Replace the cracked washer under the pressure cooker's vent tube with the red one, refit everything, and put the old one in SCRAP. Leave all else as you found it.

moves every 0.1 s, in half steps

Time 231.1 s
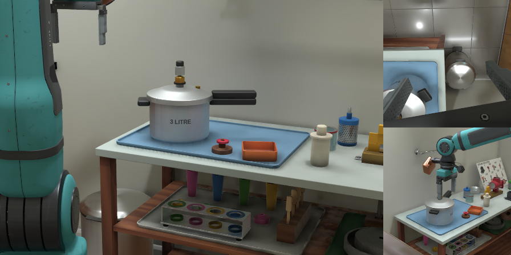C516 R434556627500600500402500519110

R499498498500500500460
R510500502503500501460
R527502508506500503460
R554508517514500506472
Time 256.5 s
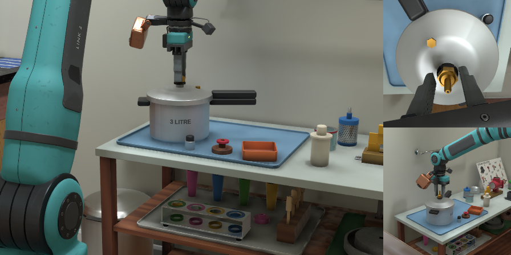C516 R496585661500600499471499404036

R499496498502624499500
R499498498502624499500
R499498498502624499500
R499498498502624499500
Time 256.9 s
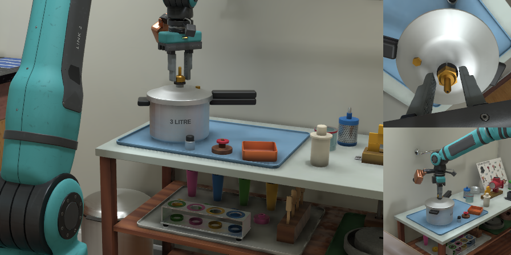C516 R496584661500600499411500454036

R499498498502624499500
R497498499502626499500
R497498499502626499500
R499498498500624500500
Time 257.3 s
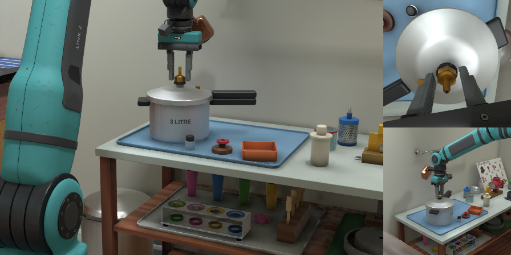C516 R496585661500600500406500533036

R499498498500624500500
R499498498500624500500
R499496498500624500500
R499496498499624498500
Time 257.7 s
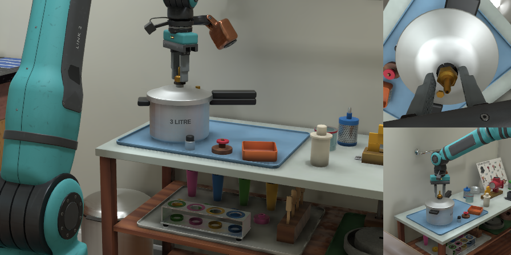C516 R496584661499600500458500591036

R499498498499624498500
R497500499499626498500
R499498498500626500500
R500498500500624500500
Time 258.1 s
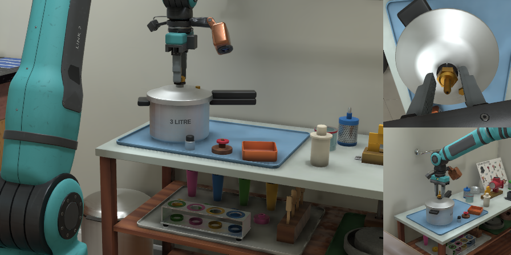C516 R496585661500600500527500596036

R500498500500624500500
R499498498500622500500
R499498498500588500500
R499496498500546500500
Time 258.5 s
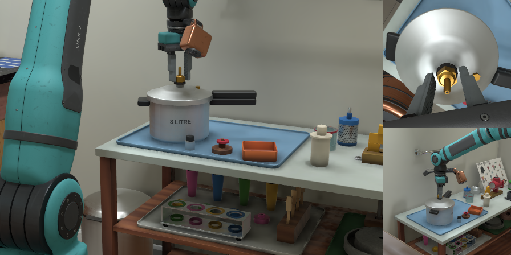C516 R496585661500600500587500550036

hold
hold
hold
R499498498500498500485
hold
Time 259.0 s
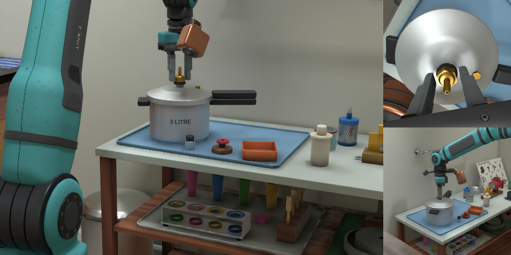C516 R496585661500600500588500548027

hold
hold
R499498498500484500500
R499498498500442500500
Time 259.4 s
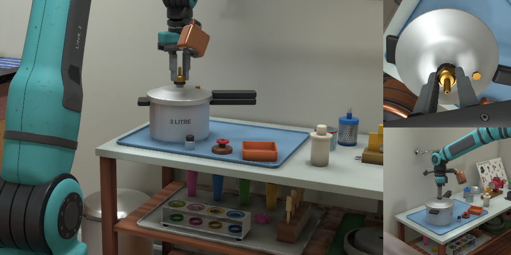C516 R496585661500600500587500550025

R499496498500402500500
R499496498500380500500
R499496498500376500500
R499496498500376500500
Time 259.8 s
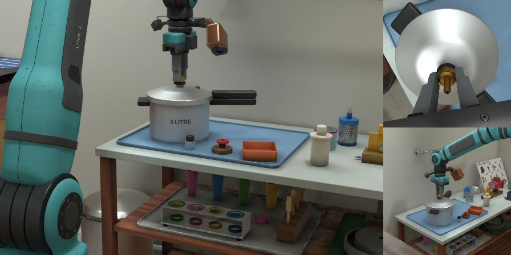C516 R496585661500600500535500594025

R499496498500376500500
R499496498500376500500
R499494498500376500500
R499494498500376500500
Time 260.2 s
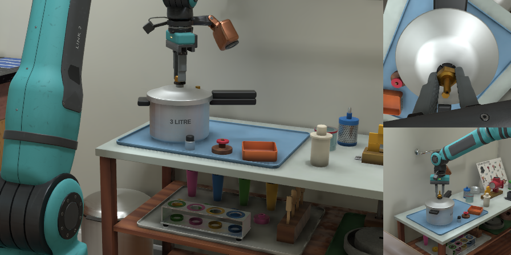C516 R496585661500600500457500590025

R499494498500374500500
R499494498500374500500
R499494498499374498500
R499494498499376498500
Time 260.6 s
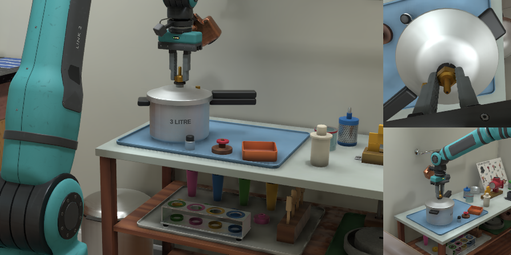C516 R496585661500600500405500531025

R499494498499376498500
R499494498499376498500
R500494500499376498500
R500494500499376498500
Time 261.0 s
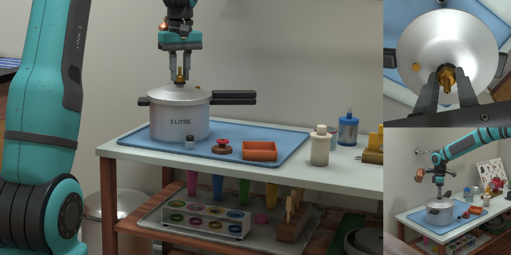C516 R496584661500600500411500454025

R499494498500374500500
R499494498500374500500
R499494498500374500500
R499494498500376500500
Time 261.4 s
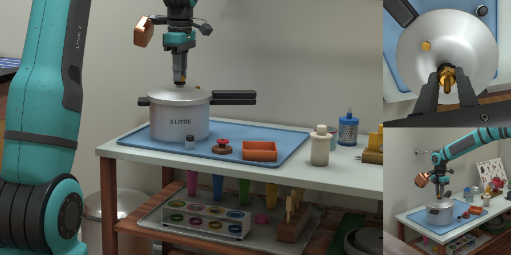C516 R496584661500600500473500404025

R499494498500376500500
R499494498500376500500
R499494498500376500500
R499494498500376500500
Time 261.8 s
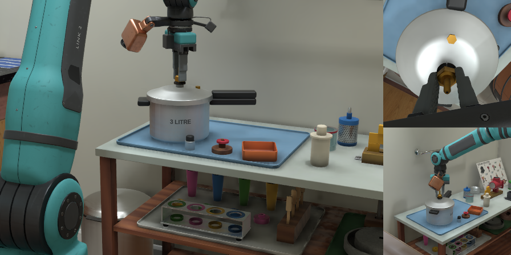C516 R496584661500600500550500413025

R499494498500392500500
R499494498500432500500
hold
hold
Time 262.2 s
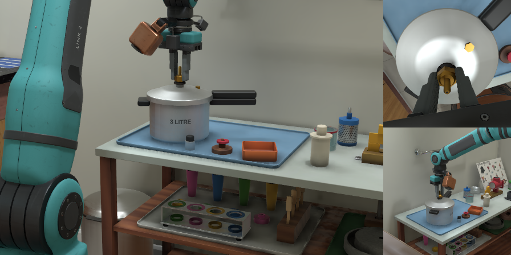C516 R496584661500600500585500448025

hold
R499498498
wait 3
R499498498500500500511
hold
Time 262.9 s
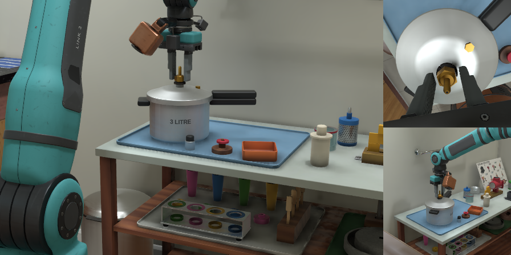C516 R496584661500600500585500448036

hold
R499496498500528500500
R499494498502572499500
R500494500502608499500
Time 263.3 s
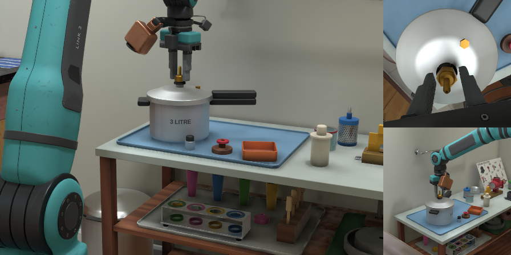C516 R496584661500600500568500427036

R497496499500622500500
R497498499500624500500
R499498498500624500500
R499498498502624499500
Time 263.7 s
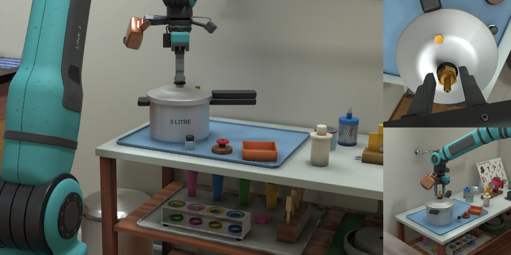C516 R496584661500600499495499400036

R499498498502624499500
R499498498502626499500
R499498498502626499500
R500498500502624499500
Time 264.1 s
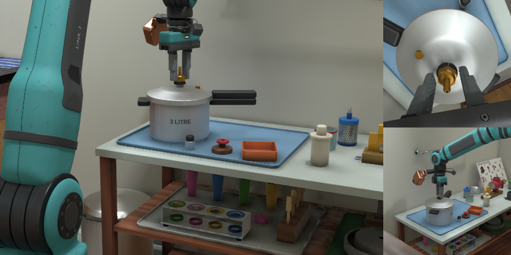C516 R496584661500600499431500427036

R499498498502624499500
R499498498502624499500
R499498498502624499500
R499498498500624500500
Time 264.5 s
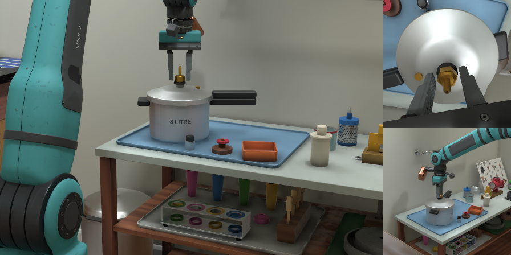C516 R496584661500600500400500509036

R499498498500624500500
R499496498500626500500
R497496499502626499500
R497496499502624499500
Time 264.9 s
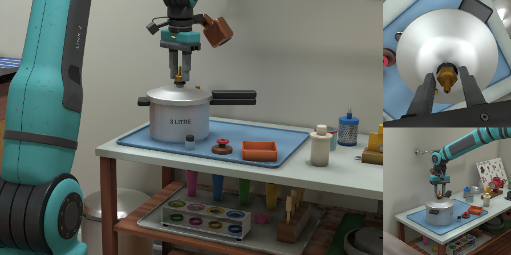C516 R496584661500600500438500578036

R499498498500624500500
R500498500500624500500
R500500500500624500500
R499498498499624498500
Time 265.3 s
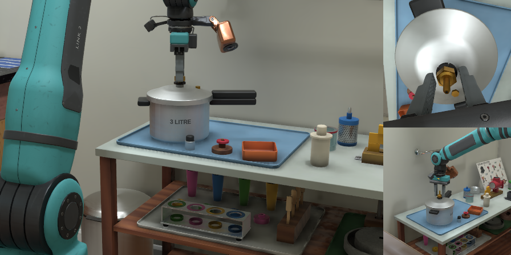C516 R496584661500600501513499599036

R499498498500624500500
R499498498500626500500
R499498498500624500500
R499498498498596501500
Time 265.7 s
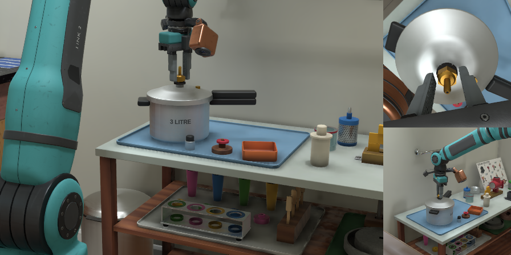C516 R496584661501600500580499560036

R499498498498554501500
R500498500
hold
hold
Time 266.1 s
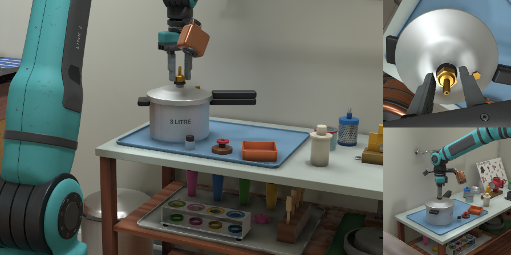C516 R496585661500600499588500548036

R499496498502498499485
hold
hold
hold
R499498498500500500500
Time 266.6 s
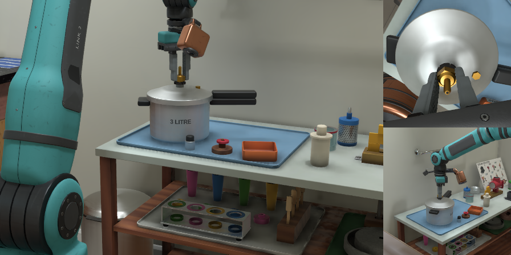C516 R496584661500600500588500548025

R499496498500472500500
R499496498500428500500
R499496498500390500500
R499496498500376500500
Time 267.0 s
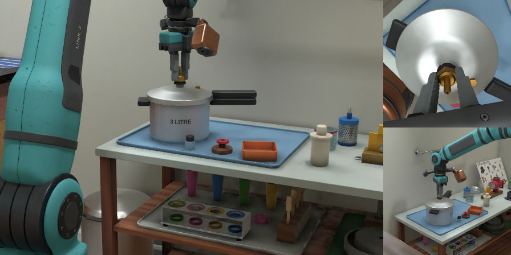C516 R496584661500600500564500577025

R499496498500374500500
R499496498500372500500
R499494498500372500500
R499494498500372500500
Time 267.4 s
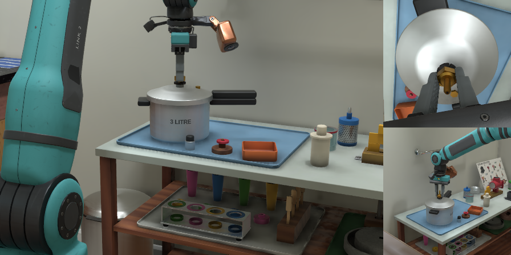C516 R496584661500600500487500599025

R499494498499374498500
R499494498499372498500
R499494498499372498500
R499494498499372498500
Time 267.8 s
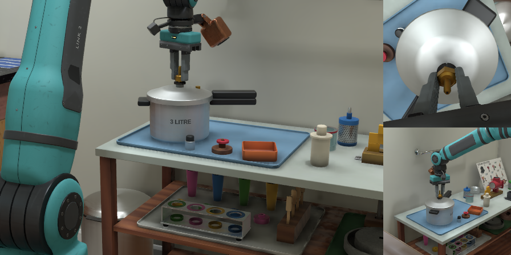C516 R496584661500600500418500558025

R499494498499374498500
R499494498499374498500
R499494498499400498500
R499494498499444498500
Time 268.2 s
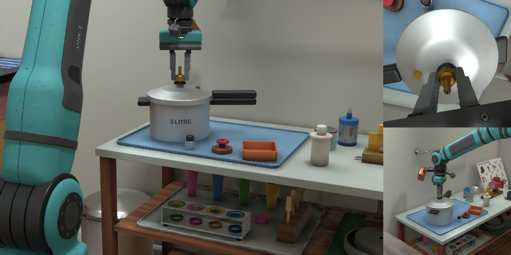C516 R496584661500600500401500484025

hold
hold
hold
R499480498
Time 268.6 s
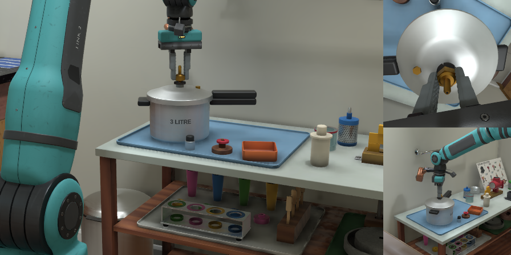C516 R496584661500600500403500476025

R502462499
R519456492500496500500
R543466487500488500500
R577488478500478500500
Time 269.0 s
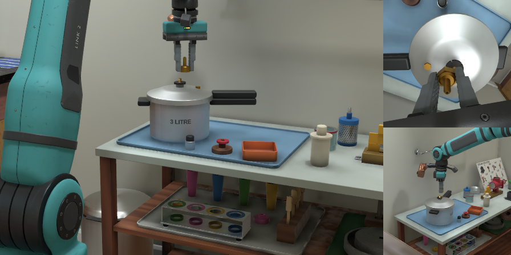C516 R501577659500600500404500472025

R601504472500468500500
R609516467500460500500
R608520468500456500500
R598524471500456500500
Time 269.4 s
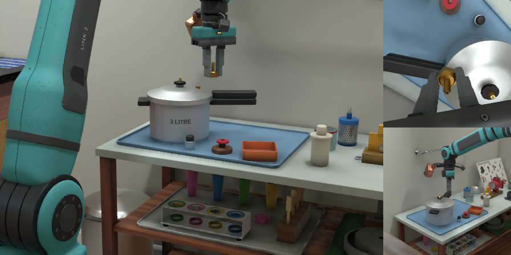C516 R520581654500600500414500448025

R593526474500456500500
R586526475499454498500
R582528475499454498500
R580528476499454498500
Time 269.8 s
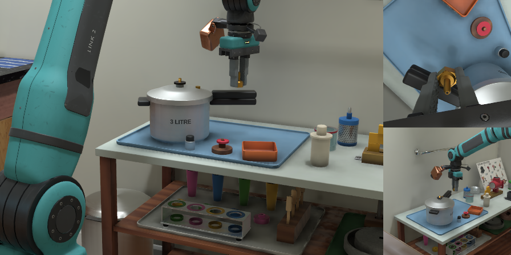C516 R537586649500600500433500426025

R577532478500454500500
R577536478500454500500
R574540477500456500500
R572544478499456498500
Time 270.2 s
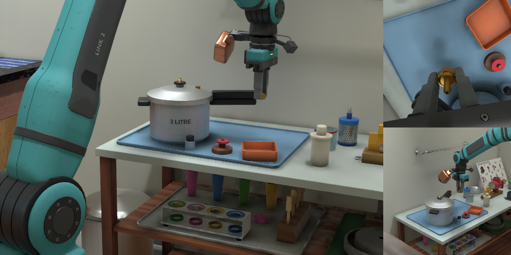C516 R551594645499600500458499409025

R568550480501454497500
R559562483501454497500
R544574486500454500500
R525584491500456500500
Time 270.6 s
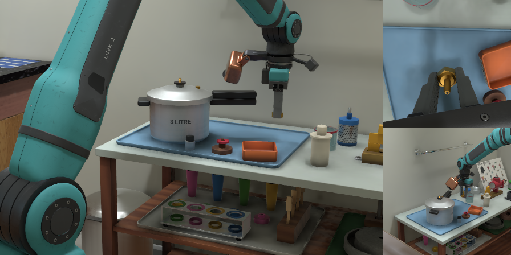C516 R562607642500600500486500401025

R509588495500458500500
R499578498500466500500
R497564499500474500500
R499542498500486500500
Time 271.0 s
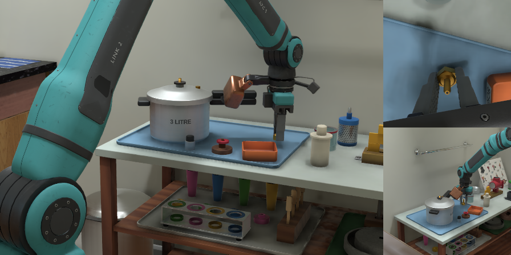C516 R562621642500600500507500400025

R499526498
R497512499
R497502499
hold
hold
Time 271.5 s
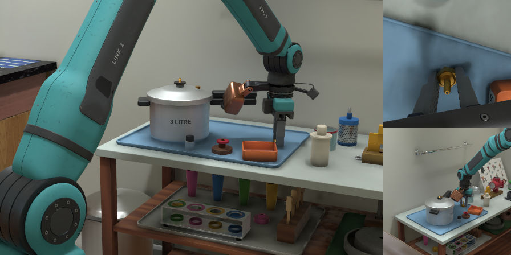C516 R562624642500600500508500400025

R499498498500500500514
hold
hold
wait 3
R498478501
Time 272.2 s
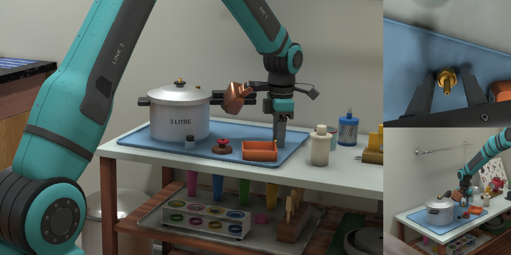C516 R562624642500600500508500400039

R498460501
R497440499
R497434499502502499500
R496428500505510497500
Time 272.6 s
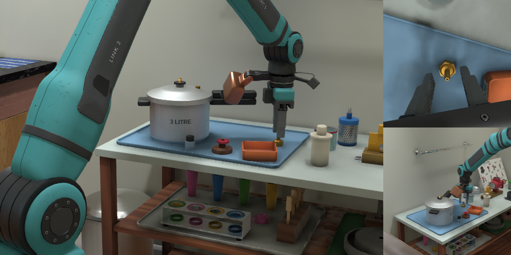C516 R562616642500600500508500400039

R490426503510520497507
R480424504514532497500
R471426506517538498500
R461430507520540499500
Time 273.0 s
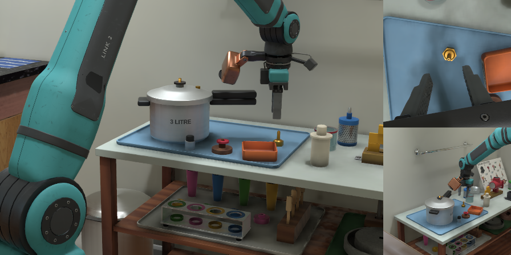C516 R559602643502600508491508401046

R456438507521538500500
R452446507522538502500
R450452508522538502500
R448456509522538504500
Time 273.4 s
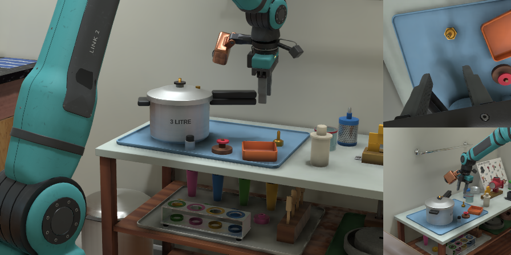C516 R551592645505598520466520408046

R448458509523538506500
R448462509523538509500
R447466510523536510500
R445468511524536512500
